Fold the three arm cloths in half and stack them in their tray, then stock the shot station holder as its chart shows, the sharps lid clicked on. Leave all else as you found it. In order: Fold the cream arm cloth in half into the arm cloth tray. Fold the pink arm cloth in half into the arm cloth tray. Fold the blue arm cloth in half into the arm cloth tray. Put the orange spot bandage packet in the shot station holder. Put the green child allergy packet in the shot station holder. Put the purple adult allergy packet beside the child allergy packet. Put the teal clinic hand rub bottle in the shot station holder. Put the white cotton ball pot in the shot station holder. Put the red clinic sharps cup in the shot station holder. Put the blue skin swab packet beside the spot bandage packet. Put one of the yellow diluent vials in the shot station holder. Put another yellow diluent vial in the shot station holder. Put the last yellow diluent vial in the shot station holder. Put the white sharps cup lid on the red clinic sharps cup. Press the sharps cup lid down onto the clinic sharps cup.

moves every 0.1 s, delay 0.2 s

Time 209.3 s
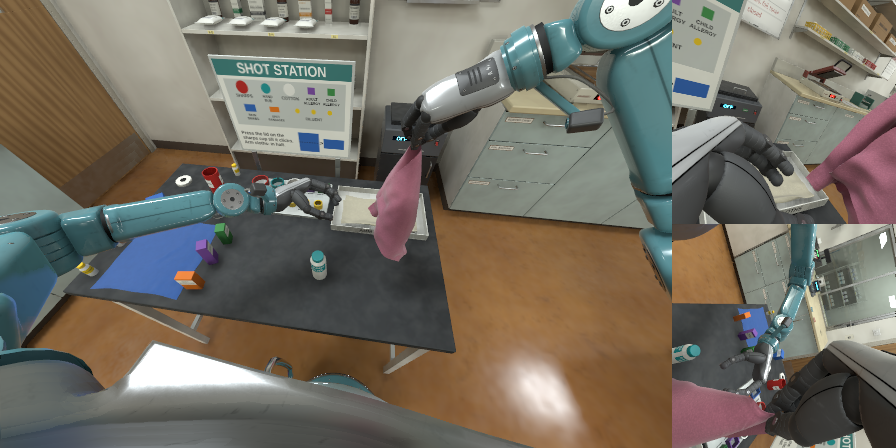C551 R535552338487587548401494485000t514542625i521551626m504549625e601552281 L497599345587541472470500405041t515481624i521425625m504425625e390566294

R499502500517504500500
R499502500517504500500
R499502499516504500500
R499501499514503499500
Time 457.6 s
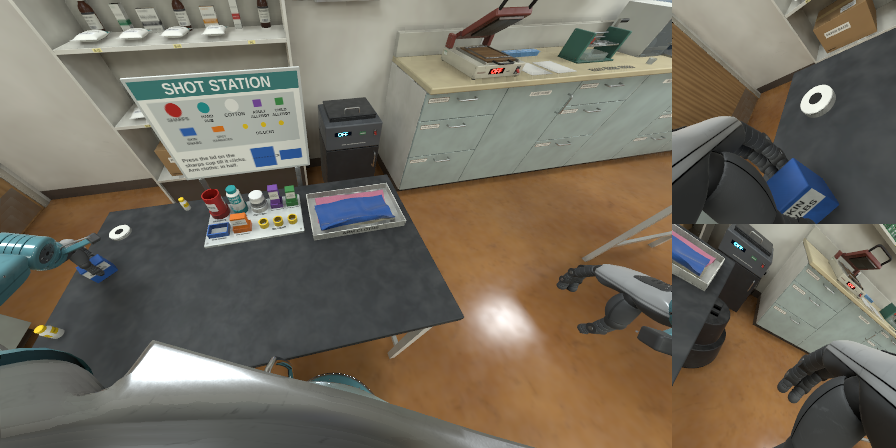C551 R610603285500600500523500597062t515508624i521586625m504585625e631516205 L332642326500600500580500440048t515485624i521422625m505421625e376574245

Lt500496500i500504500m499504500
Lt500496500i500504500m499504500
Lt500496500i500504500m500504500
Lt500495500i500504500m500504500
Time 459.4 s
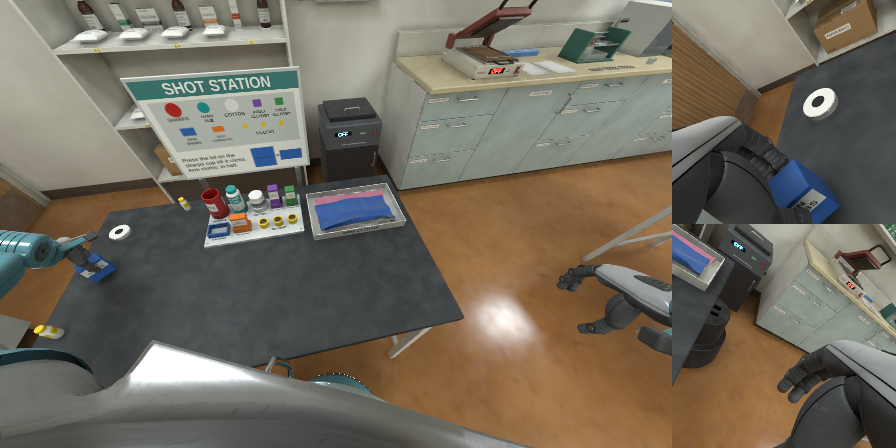C551 R610603285500600500523500597062t515508624i521586625m504585625e631515205 L332639326500600500580500440030t515476624i521431625m504431625e375574244

L506477503500502500500
L511479506500504500500
L519484510500507500500
L526489514500509500500
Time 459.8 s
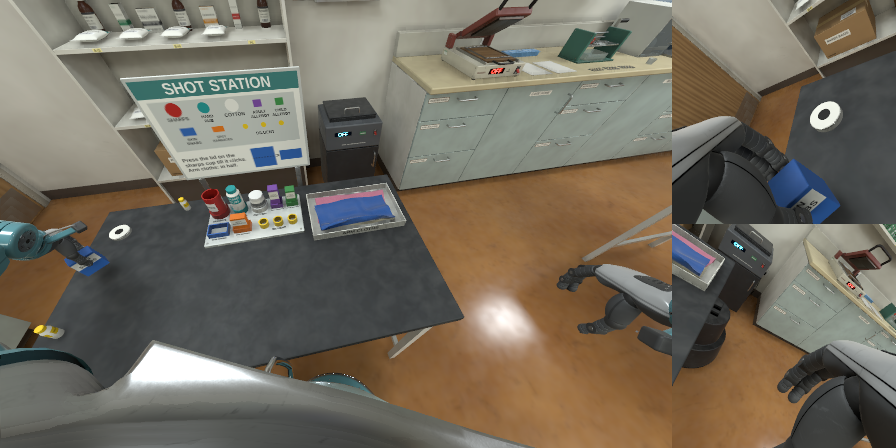C551 R610603285500600500523500597062t515508624i521586625m504585625e631516205 L333631327500600500579500439030t515476624i521431625m504431625e374571242

L532494516499511500500e497494504
L536497518500512500500
L538499519500513499500
L538499519500513499500
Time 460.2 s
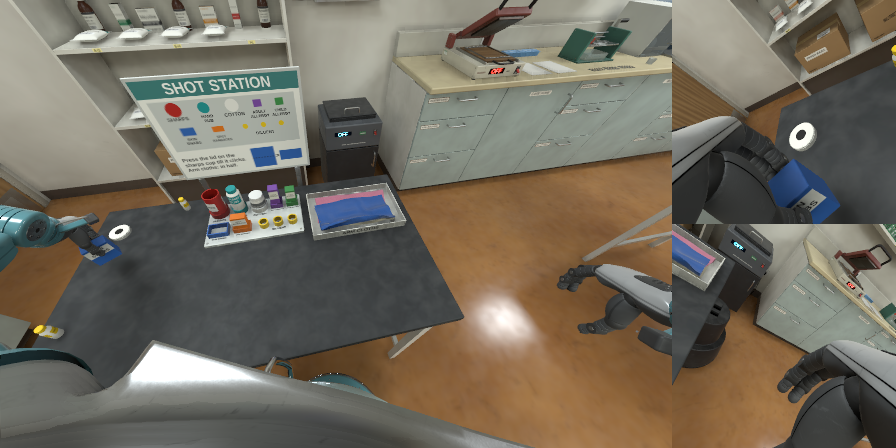C551 R610603285500600500523500597062t515508624i521586625m504585625e631515205 L343627332500600500571500430030t515476624i521431625m504431625e373569243

L537499519500513500500
L537499519500513500500
L537499519500513499500
L538499518500513499500e498491517
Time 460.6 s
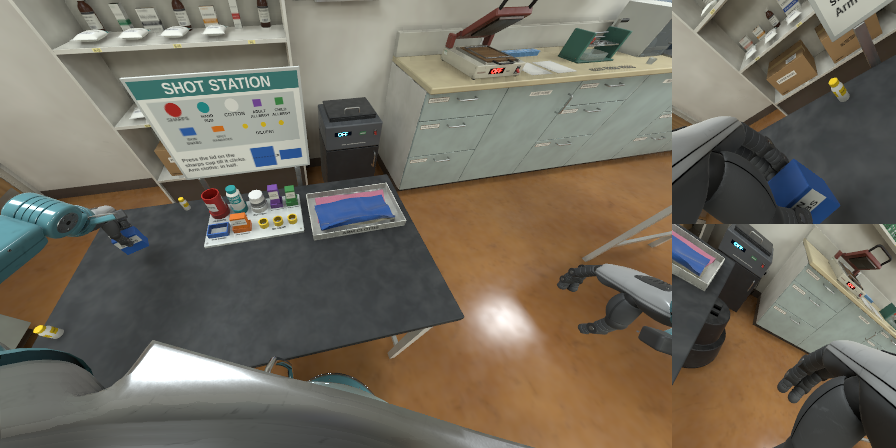C551 R610603284500600500523500597062t515508624i521586625m504585625e631515205 L361626341499600500555500417030t515476624i521431625m504431625e373568247

L538499518500513500500e498489518
L538499519501512500500
L537500518501510500500
L537500518501509500500
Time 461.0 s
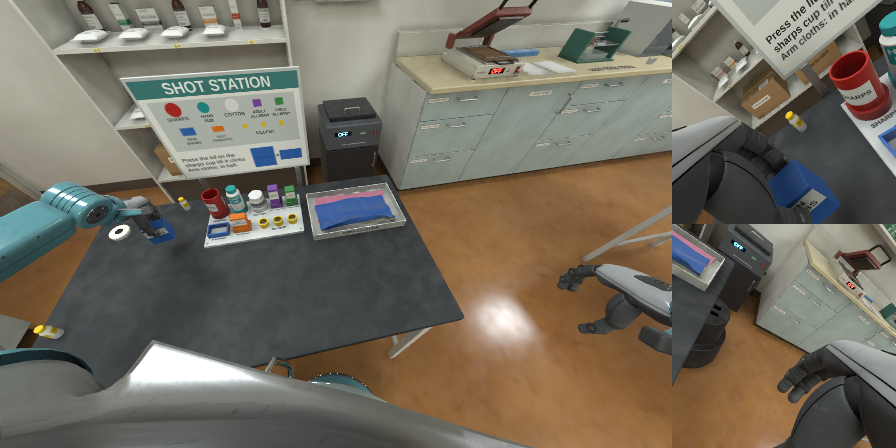C551 R610603285500600500523500597062t515508624i521586625m504585625e631515205 L377626348499600500538500408030t515476624i521431625m504431625e372564254

L538500517501508500500
L538501516502507500500
L534503514502506500500
L529504513501505500500
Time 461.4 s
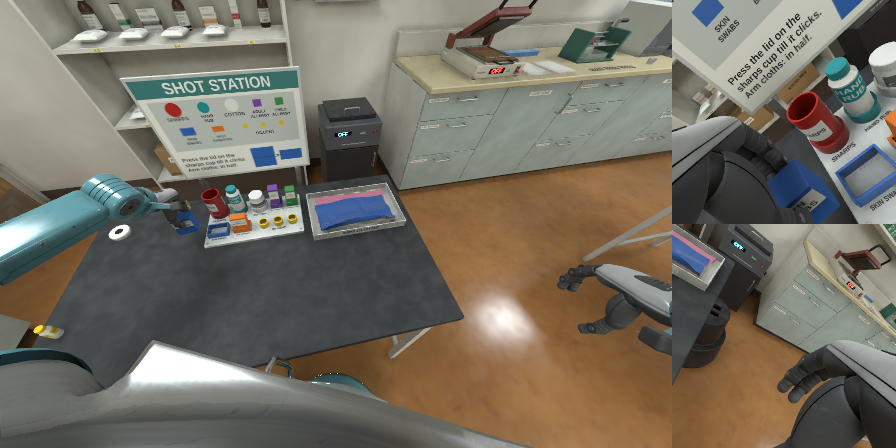C551 R610603285500600500523500597062t515508624i521586625m504585625e631515205 L392626356499600501527501404030t515476624i521431625m504431625e374565262

L523506511501504500500
L518507508501504500500
L511509504
L505511502
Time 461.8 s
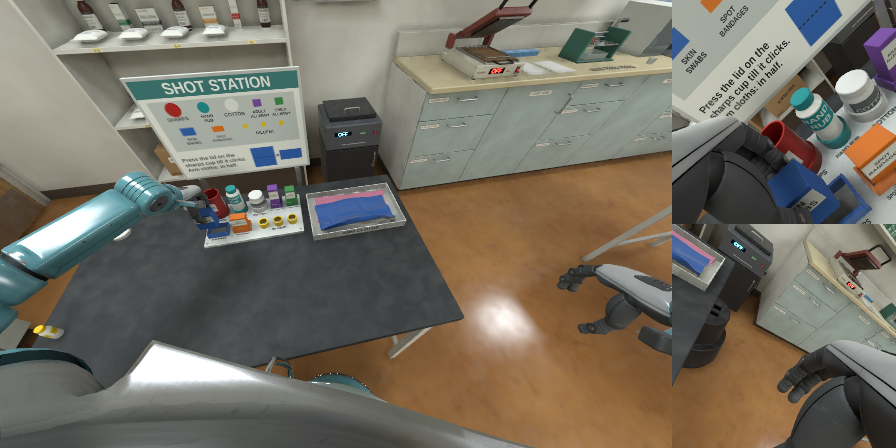C551 R610603284500600500523500597062t515508624i521586625m504585625e631515205 L403627360499600503520503402030t515476624i521431625m504431625e380574268

L501511500
L500507500
hold
L500501500
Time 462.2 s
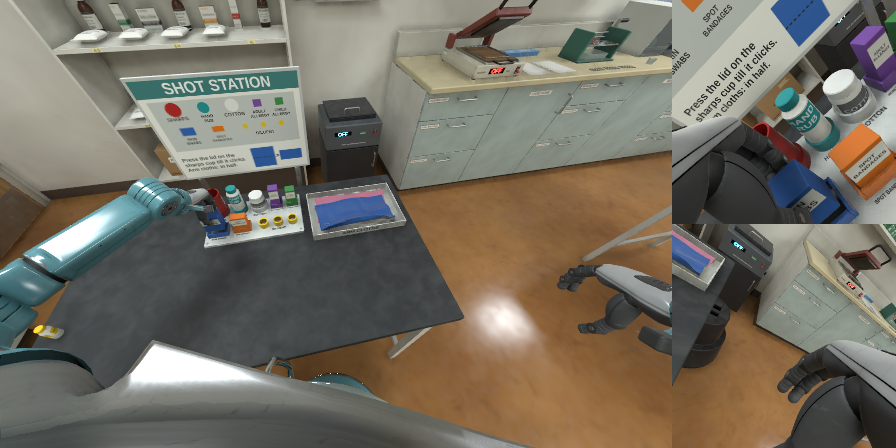C551 R610603285500600500523500597062t515508624i521586625m504585625e631515205 L406632361499600503518503402030t515476624i521431625m504431625e382577269

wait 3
L500500500
L500501501499500500500
L500502501498499501500
L501502501
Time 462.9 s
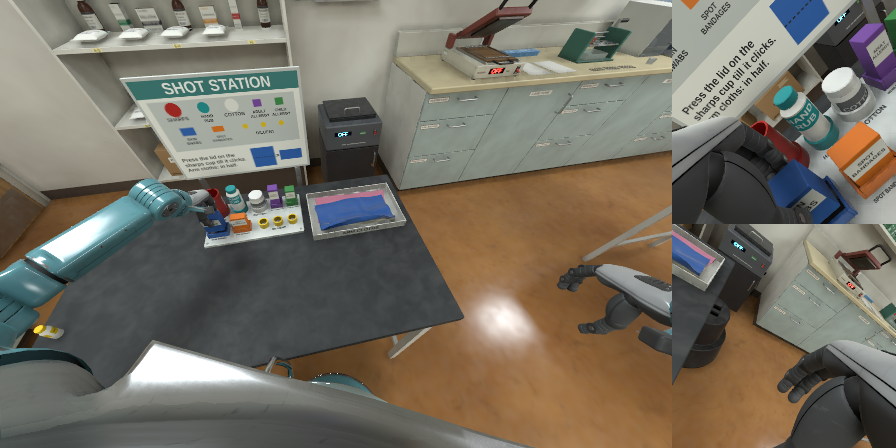C551 R610603285500600500523500597062t515508624i521586625m504585625e631515205 L406633361499600503518503402030t515476624i521431625m504431625e382578269

L500502500
L500502500
L499502500
L500503500
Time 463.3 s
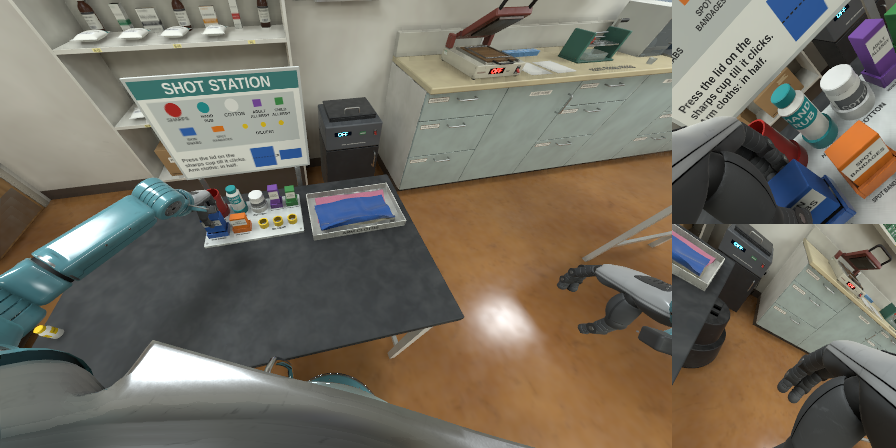C551 R610603284500600500523500597062t515508624i521586625m504585625e631515205 L406634362498600502519502402030t515476624i521431625m504431625e383579270

hold
L500502499
L500502500
L500503500
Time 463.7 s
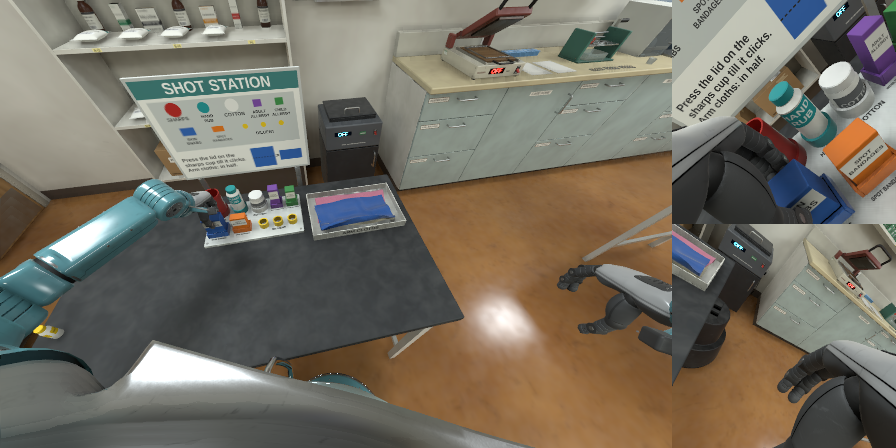C551 R610603285500600500523500597062t515508624i521586625m504585625e631515205 L406634362498600502519502402030t515476624i521431625m504431625e384579270

L500503500
L500504500
L500505500
L501505500
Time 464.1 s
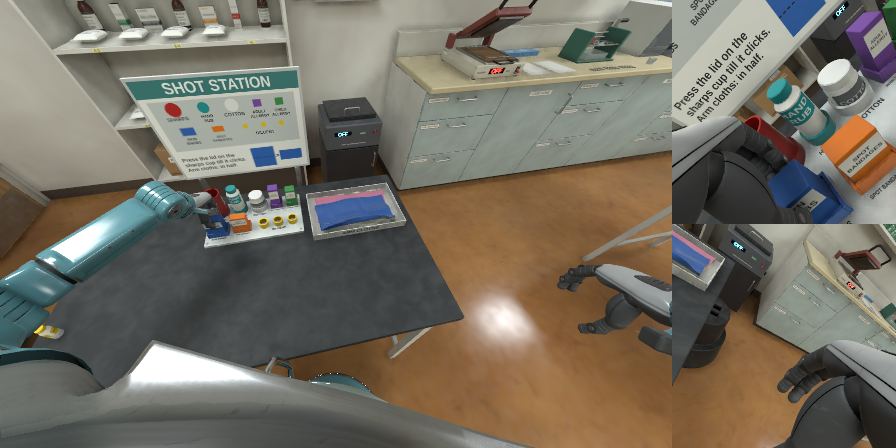C551 R610603285500600500523500597062t515508624i521586625m504585625e631515205 L406636362498600501519502402030t515476624i521431625m504431625e384579269

L500505500
L500504500
hold
L500502500
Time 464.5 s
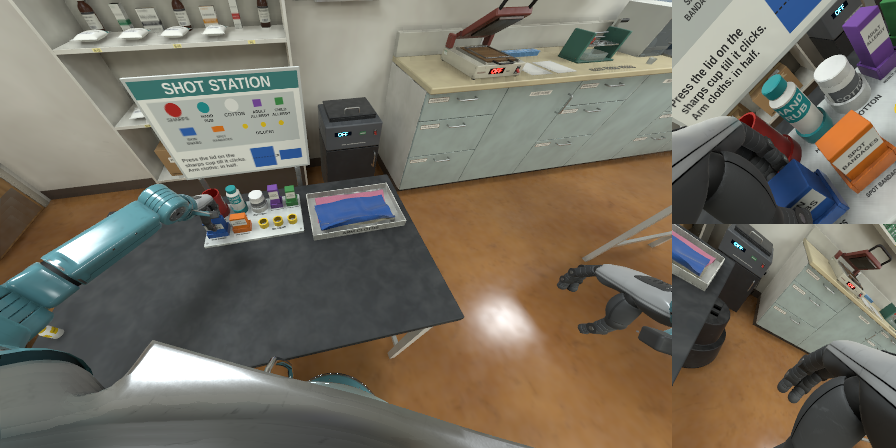C551 R610603285500600500523500597062t515508624i521586625m504585625e631515205 L406638362498600501519502402030t515476624i521431625m504431625e384580269

L500502500
L500502500
L500502500
hold
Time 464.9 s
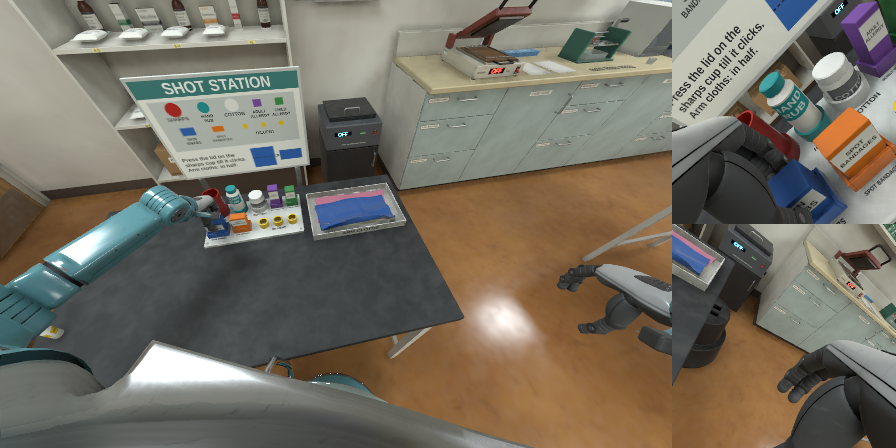C551 R610603285500600500523500597062t515508624i521586625m504585625e631515205 L406639362498600501519502402030t515476624i521431625m504431625e385581269

hold
L500501500
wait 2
Lt501496499i500502499m500502499
Lt500501500i500501500m500501500
Li500499500m500499500
Lt500501500i500498500m500498500
Lt500502500i500497500m500497500
Lt500503500i500497500m500497500
Lt500505500i500495500m500495500
L500500500i500497500
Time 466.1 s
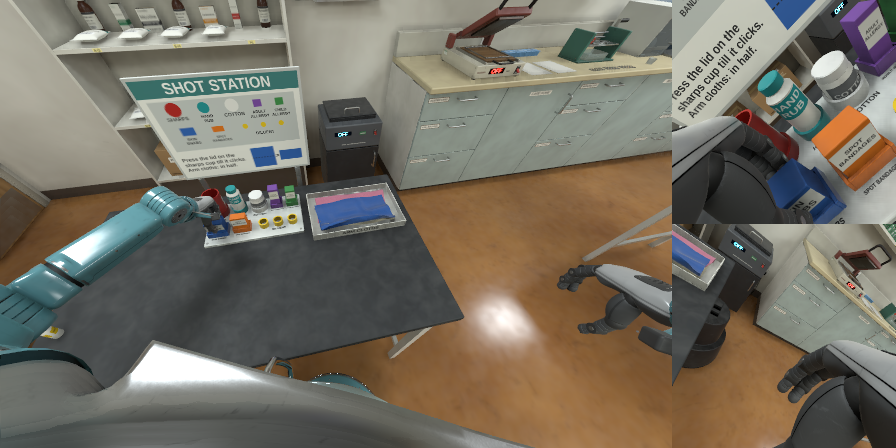C551 R610603285500600500523500597062t515508624i521586625m504585625e631515205 L406639362498600501519502402034t515478624i521429625m504429625e385581269

Li500498500
hold
hold
hold
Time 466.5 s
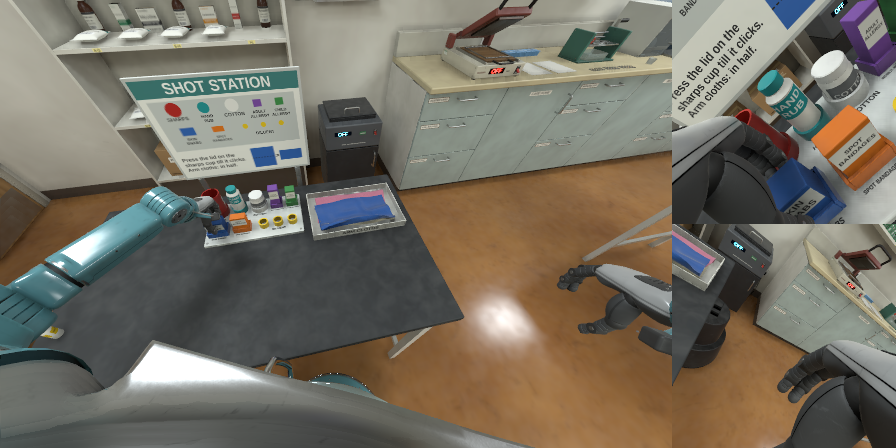C551 R610603285500600500523500597062t515508624i521586625m504585625e631515205 L406639362498600501519502402043t515482624i521424625m504424625e385581269

L500497500
L500494500t500501500i500499500
L500489500
L499485500t500502500i500498500m500499500
L497481498
L495480495500499500500
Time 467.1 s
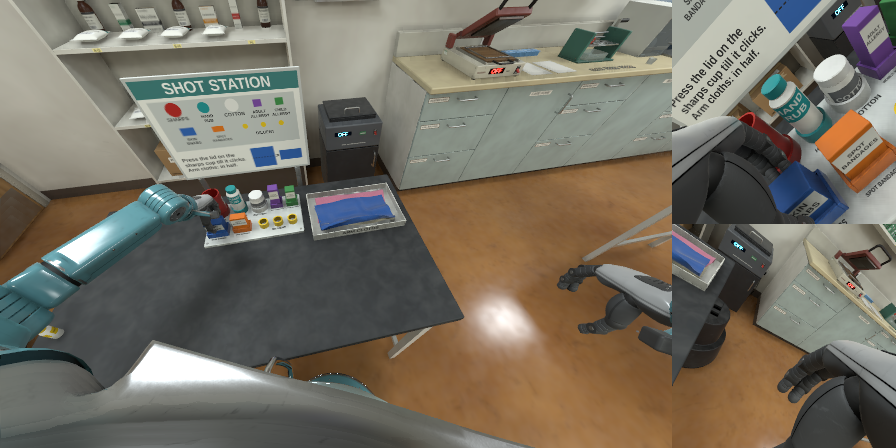C551 R610603285500600500523500597062t515508624i521586625m504585625e631515205 L406637362498600502519502402044t515483624i521424625m504424625e384580269

L488484488500497500500
L482489482500495499500
L476494476500493499500
L473497473500492500500
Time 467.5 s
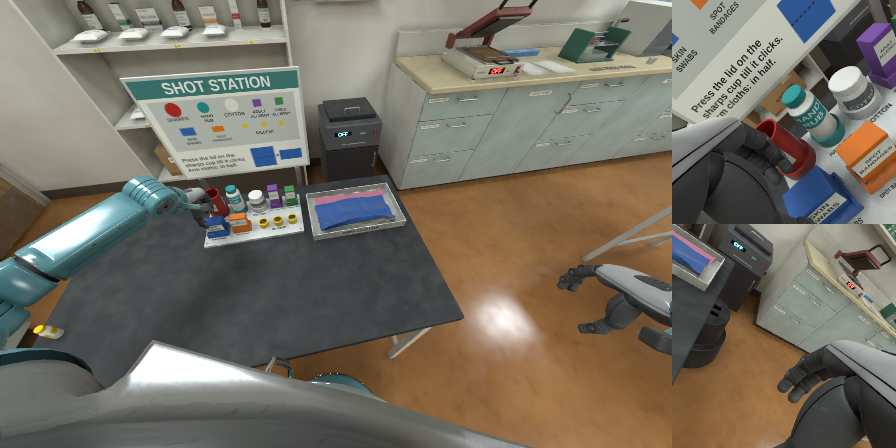C551 R610603285500600500523500597062t515508624i521586625m504585625e631515205 L403629359498600502521502402047t515484624i521422625m504423625e380575267

L473499472499491500500
L473499472499492500500
L472500471500492500500
L471500471500492500500
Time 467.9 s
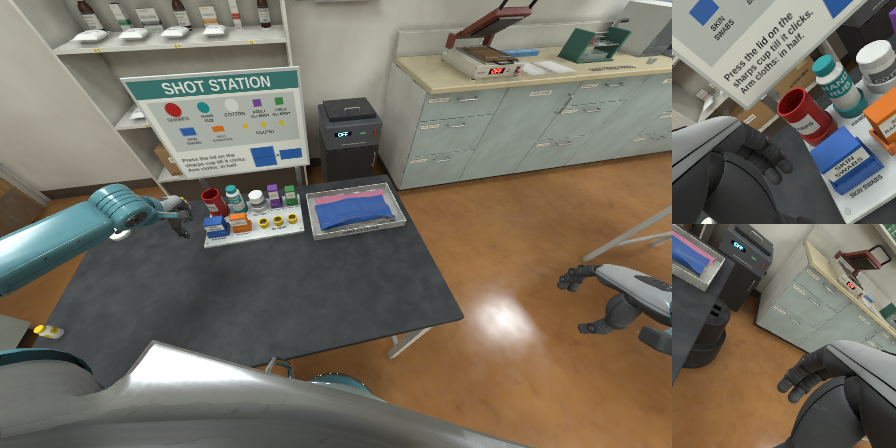C551 R610603285500600500523500597062t515508624i521586625m504585625e631515205 L393628349499600502532502405047t515484624i521422625m504423625e373566258

L471500471499491500500
L471499471499491500500
L471499471500491500500e504504468
L471499471500492500500
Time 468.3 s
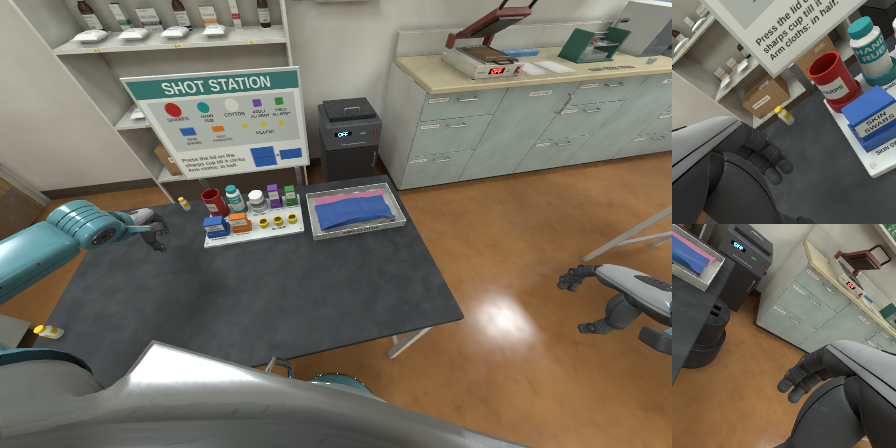C551 R610603285500600500523500597062t515508624i521586625m504585625e631515205 L381627337499600501543502410047t515484624i521422625m504423625e372567244

L472500471499492500500
L472500472499492500500
L472499472500492500500e511510473
L472499472500491500500e513513475
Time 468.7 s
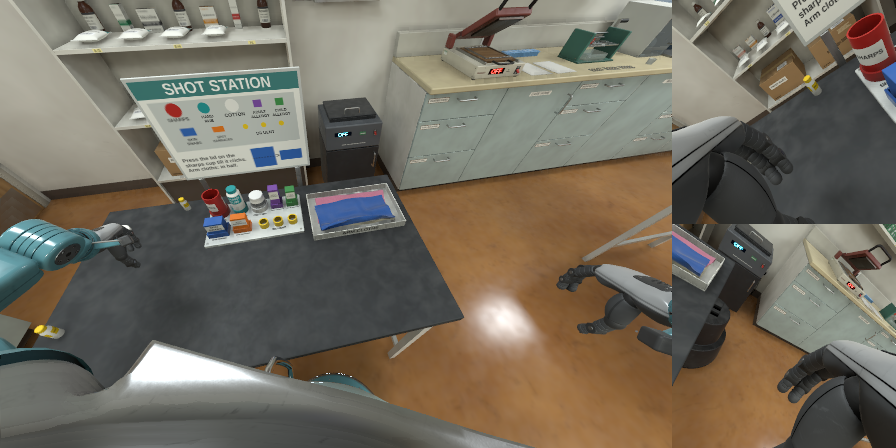C551 R610603285500600500523500597062t515508624i521586625m504585625e631516205 L369627325499600501554501416047t515484624i521422625m504423625e374569231

L472500471500491500500e513511478
L472499472499492500500e514512480
L472499472499492500500e513510482
L472499472500492500500
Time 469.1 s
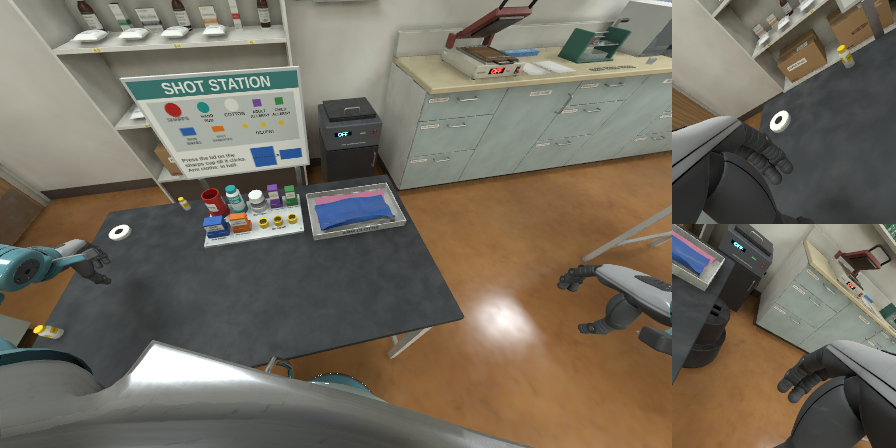C551 R610603285500600500523500597062t515508624i521586625m504585625e631515205 L357626313500600501564501423047t515484624i521422625m504423625e379572220

L471499471500491500500e512507485
L471500471500491500500e512509489
L473502472499492500500e509506491
L474505474499492501500e505500491
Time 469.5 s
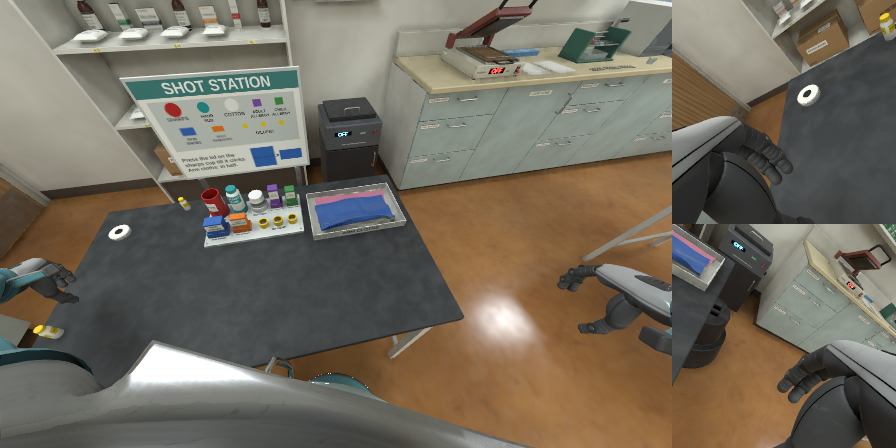C551 R610603284500600500523500597062t515508624i521586625m504585625e631515205 L345626301500600501572500431047t515484624i521422625m504423625e384575213

L478508478500493501500e504500493
L481510481500494500500
L485510485500495500500
L488509488500496500500
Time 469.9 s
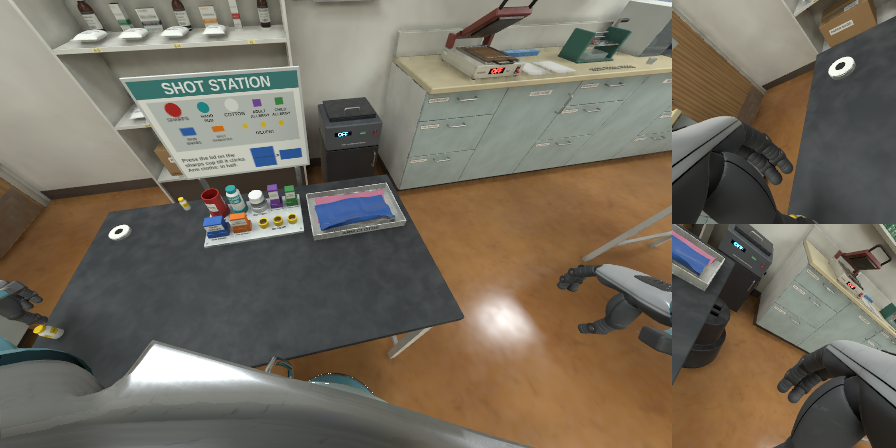C551 R610603284500600500523500597062t515508624i521586625m504585625e631515205 L335628290500600500580500440047t515484624i521422625m504423625e387577210

L492507492500497500500
L495504495
L498502498
hold
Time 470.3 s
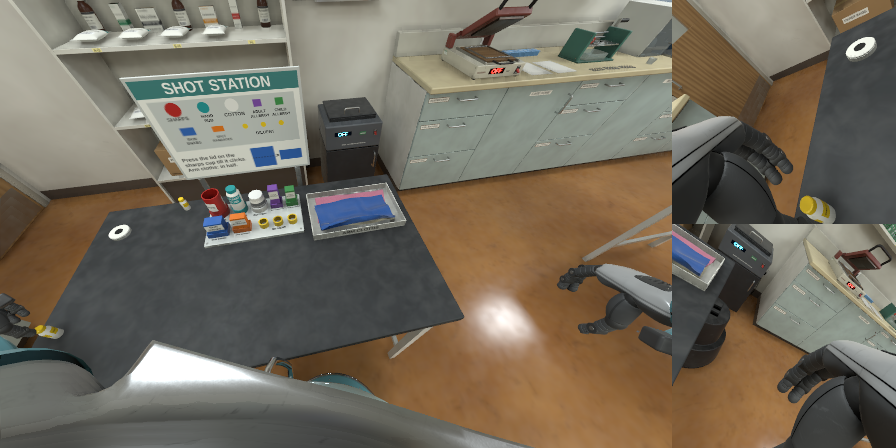C551 R610603284500600500523500597062t515508624i521586625m504585625e631515205 L330631285500600500583500444047t515484624i521422625m504423625e388578209

hold
L500502501t500499500i500501500
L500504501t500498500i500502500m500501500
L500508501t501496500
L500512500t500498500m500502500
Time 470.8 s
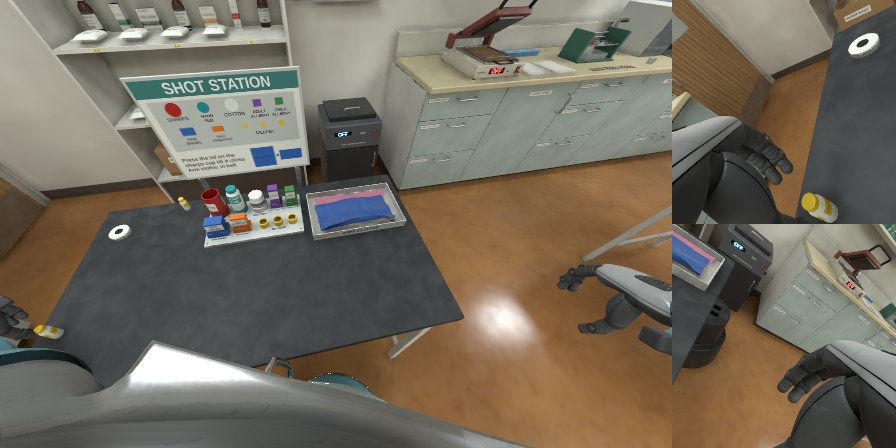C551 R610603285500600500523500597062t515508624i521586625m504585625e631515205 L329632284500600500583500445047t515484624i521422625m504423625e388578209

L500517500t500497500i500501500
L500519501t500494499i500504500m500503500
L499517501t500499500i499500500m500501500
L500514501t500496500i500502500m500502500
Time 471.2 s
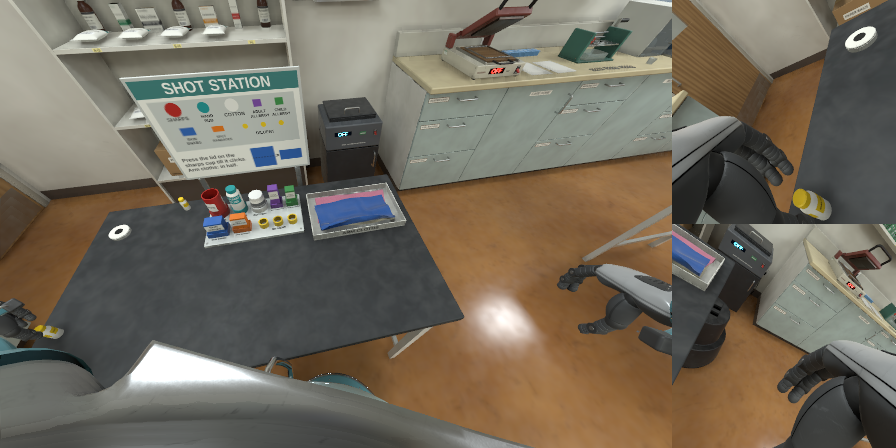C551 R610603284500600500523500597062t515508624i521586625m504585625e631515205 L329637284500600500583500445042t515481624i521424625m504425625e389580210

L500510500t500501500
L500507500t500501500
hold
hold
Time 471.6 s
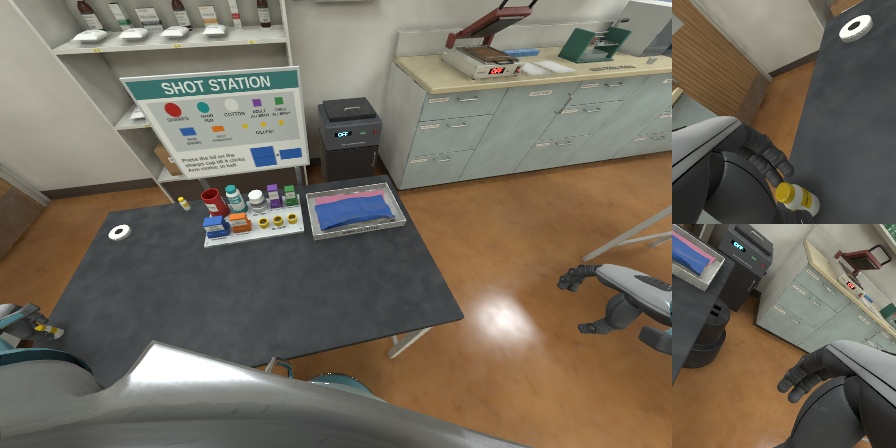C551 R610603284500600500523500597062t515508624i521586625m504585625e631515205 L329643284500600500583500445036t515477624i521427625m504427625e390582212

hold
Lt500496500i500504500m500505500
hold
Lt500496500i500504500m500505500
Lt500496500i500504500m500505500
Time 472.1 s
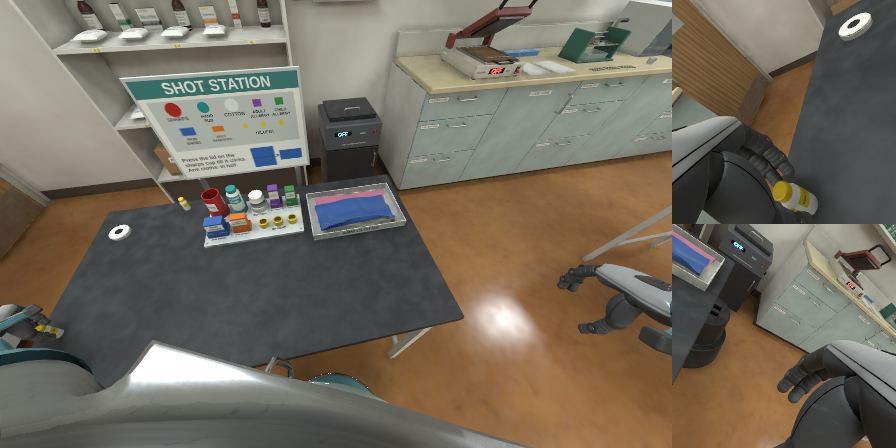C551 R610603284500600500523500597062t515508624i521586625m504585625e631515205 L329644285500600500583500445035t515478624i521428625m504428625e390583212

Lt500496500i500504500m500505500
Lt500496500i500504500m500505500
Lt500496500i500504500m500505500
Lt500496500i500504500m500505500
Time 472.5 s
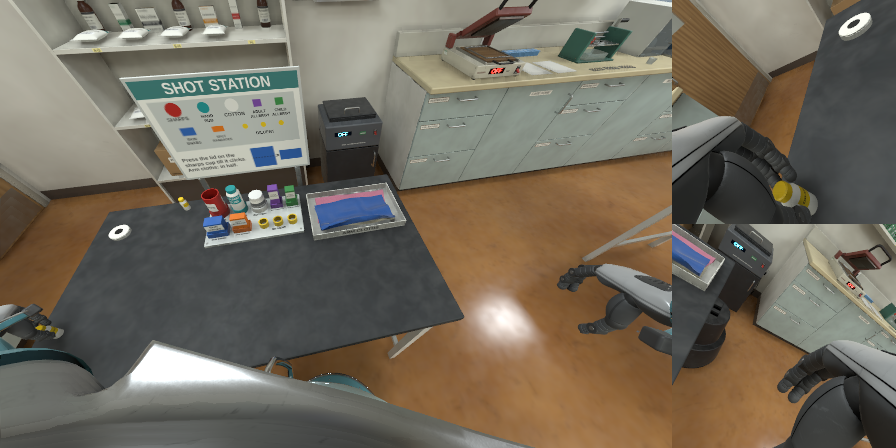C551 R610603284500600500523500597062t515508624i521586625m504585625e631515205 L329644285500600500583500445025t515474624i521433625m504434625e390583212

Lt500499500i500504500m500503500
Lt500501500i500505500m500500499
Lt500496499i500501500m500502499
Lt501491498i500502499m501503499
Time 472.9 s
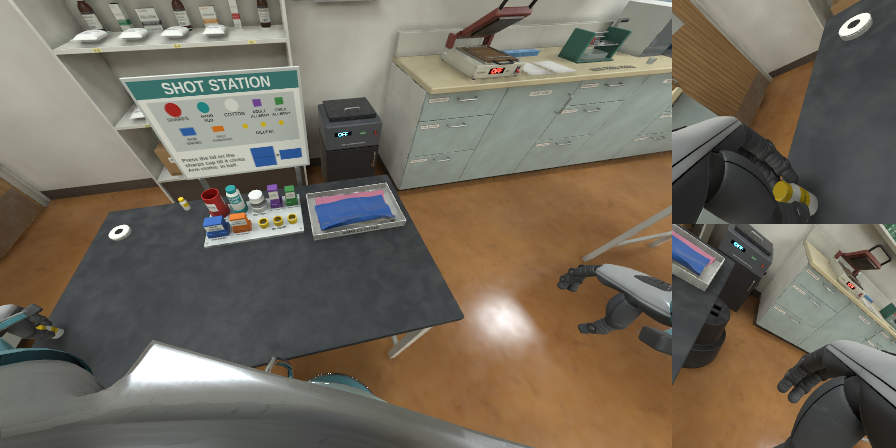C551 R610603284500600500523500597062t515508624i521586625m504585625e631515205 L329644285500600500583500445017t515471625i521438625m504439626e390583212

Lt500492498i500501499
Li499502499
Li499503499m500504499
hold
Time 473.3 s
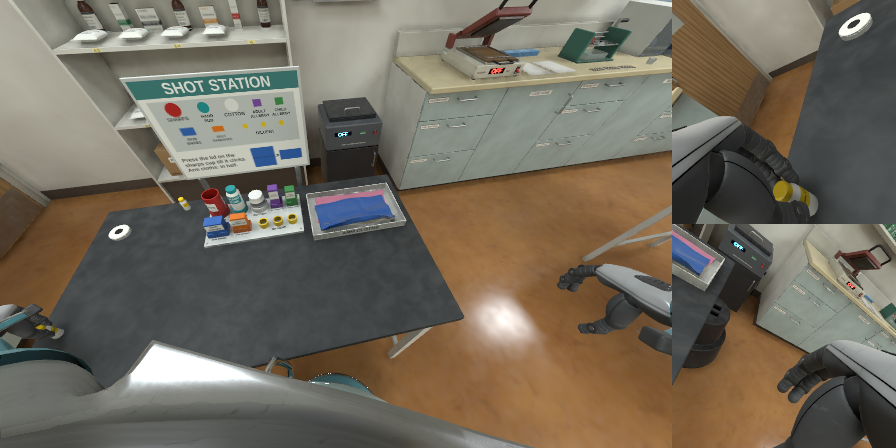C551 R610603284500600500523500597062t515508624i521586625m504585625e631515205 L329644285500600500583500445016t516470624i522438625m504439626e390583212

hold
L500498500
L500495500
L500490500m500504498
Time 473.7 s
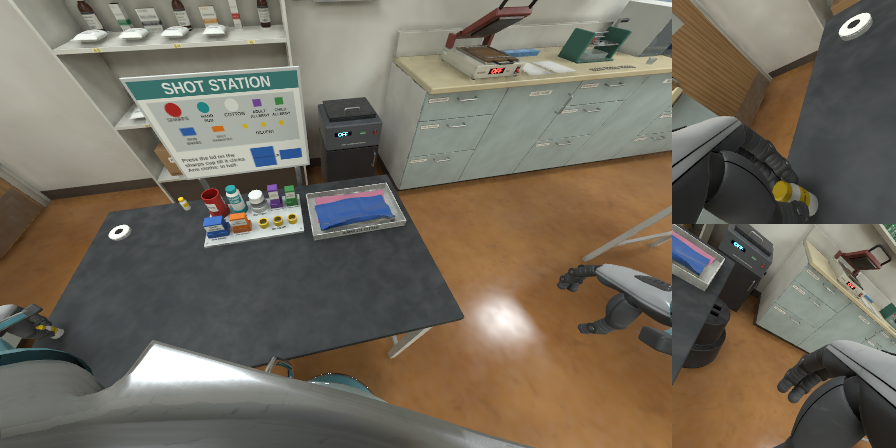C551 R610603284500600500523500597062t515508624i521586625m504585625e631515205 L329644285500600500583500445015t516470624i521438625m504440626e390583212

L500486500i500504499
L500481500t500493499
L500476500
L502473502t500492498
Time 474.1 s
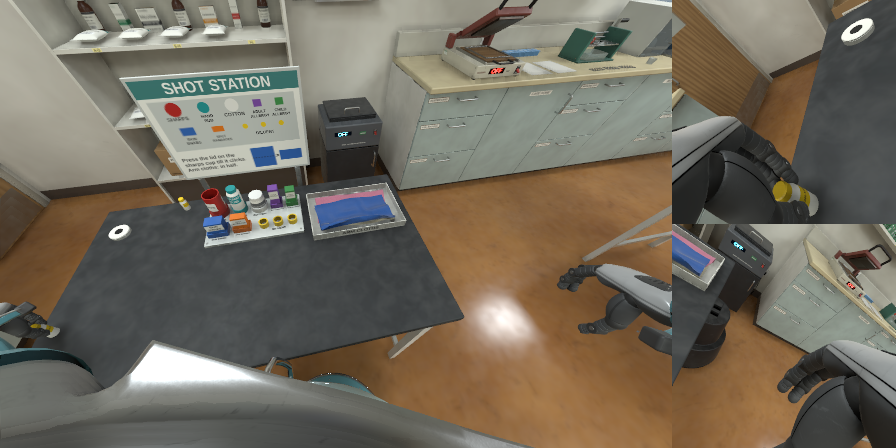C551 R610603284500600500523500597062t515508624i521586625m504585625e631515205 L329640285500600500583500445015t516470624i521438625m504440626e389581211

L505473503
L511477508500502500500
L518482512500504500500
L526489517500505500500
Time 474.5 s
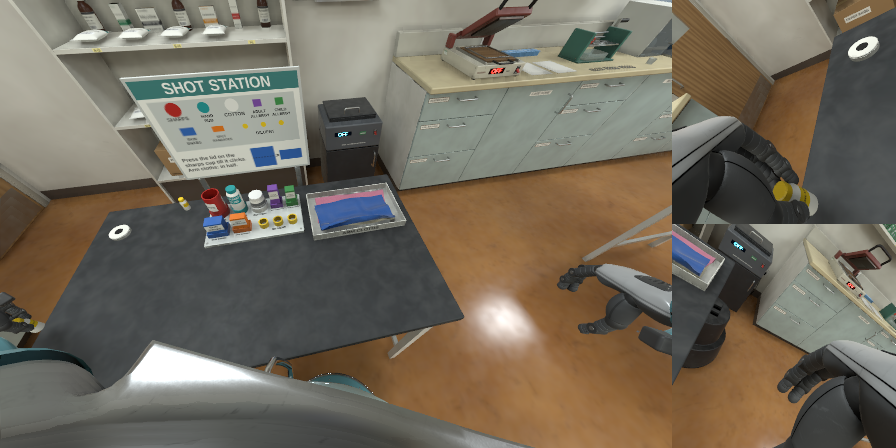C551 R610603285500600500523500597062t515508624i521586625m504585625e631515205 L330630285500600500583500445015t516469624i521439625m504440626e388578209

L531496520500506500500
L534499523500506500500m500504498e499503504
L535500523500506500500e498503506
L535500523500506500500e498504508
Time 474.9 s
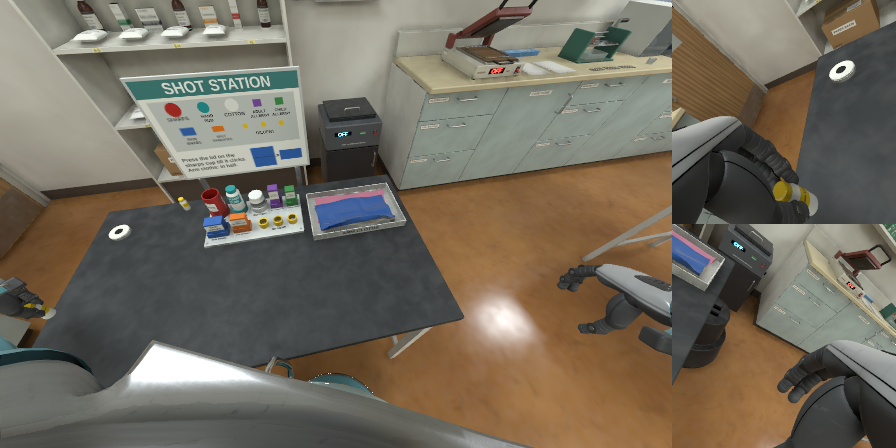C551 R610603285500600500523500597062t515508624i521586625m504585625e631515205 L340624292500600500579500439015t516469624i521439625m504440626e388578209

L535500523500507500500
L535500524500507500500
L535500523500507500500
L535500523500507499500
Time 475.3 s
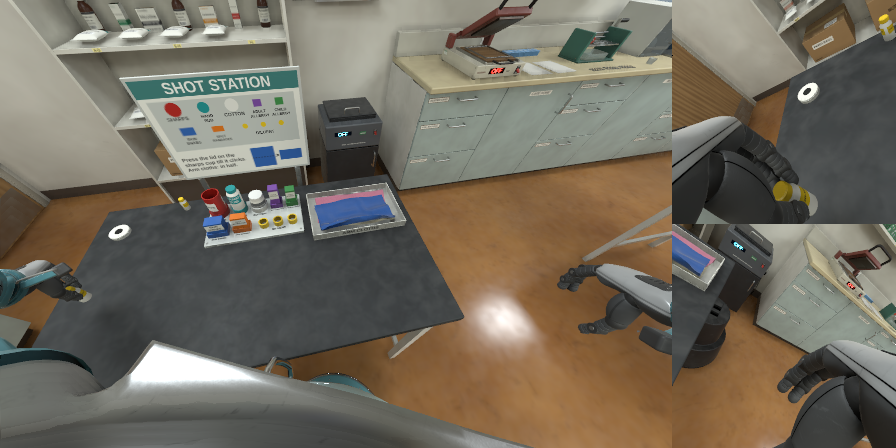C551 R610603284500600500523500597062t515508624i521586625m504585625e631515205 L354624301499600500574501432015t516469624i521439625m503440625e387579213

L535500523500506499500
L535500523501506500500
L535500523501507500500
L535500523500507500500e494502523
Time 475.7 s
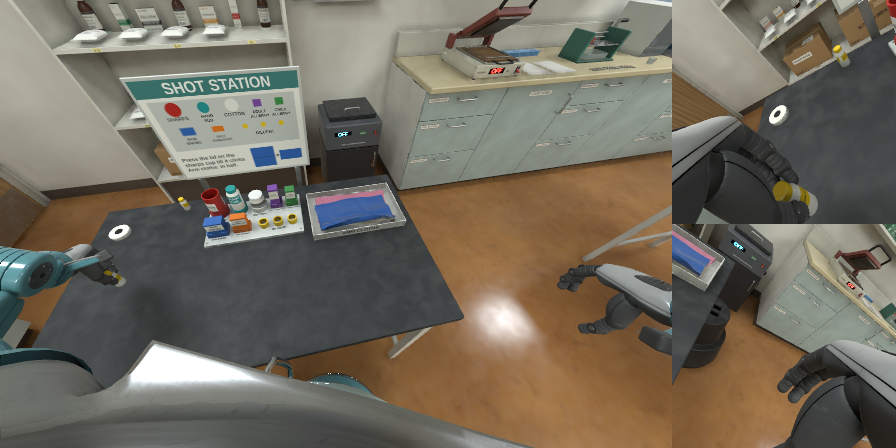C551 R610603284500600500523500597062t515508624i521586625m504585625e631515205 L369624311500600500567500426015t516469624i521439625m503440625e386582219

L535500523500507500500e493501526
L535500523500507500500
L535500523500506499500
L535499524500506499500
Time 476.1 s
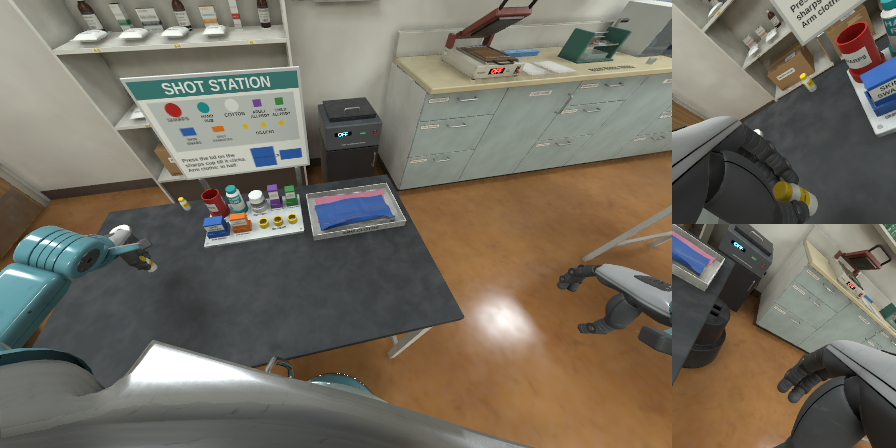C551 R610603285500600500523500597062t515508624i521586625m504585625e631515205 L384625321499600501559501419015t516469624i521439625m503440625e384584229

L535500523500507500500
L535500523501507500500
L535500523501506500500
L535500523500506499500
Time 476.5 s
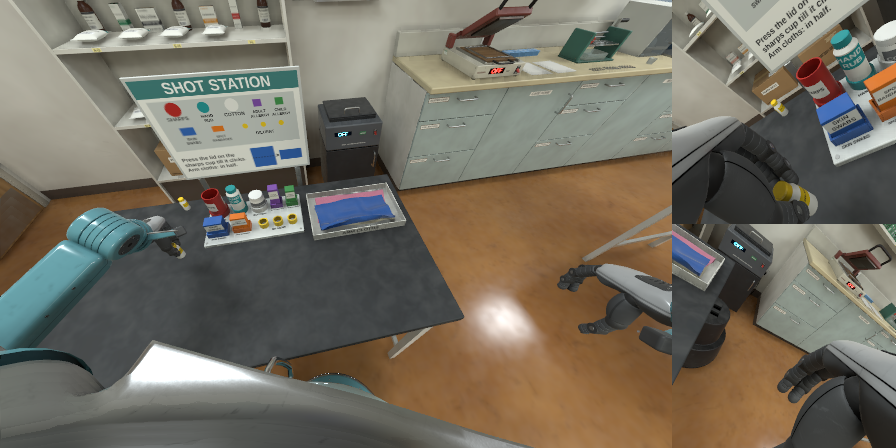C551 R610603284500600500523500597062t515508624i521586625m504585625e631515205 L399624330499600501551501414015t516469624i521439625m503440625e383585242

L535500523500507499500
L535500523500507500500
L536500523500507500500
L535499523500507500500
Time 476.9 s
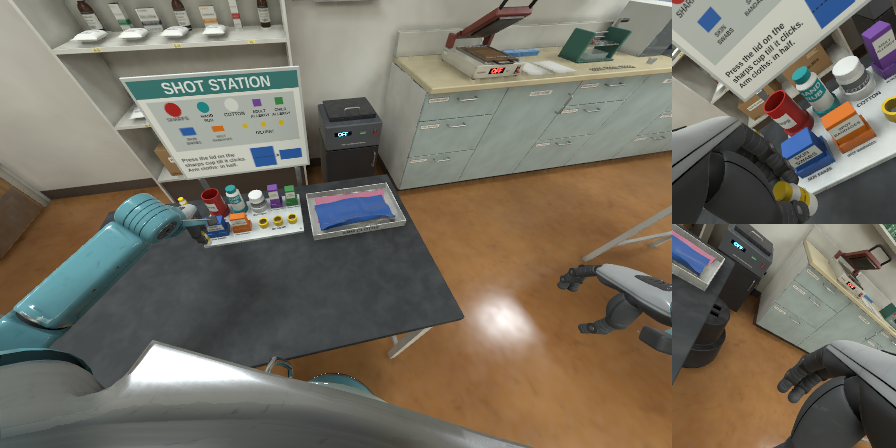C551 R610603284500600500523500597062t515508624i521586625m504585625e631515205 L411624339499600501545501411015t516469624i521439625m503440625e387589255

L535499523501507499500
L535500523501506499500
L535500523500506500500
L535500523500507500500
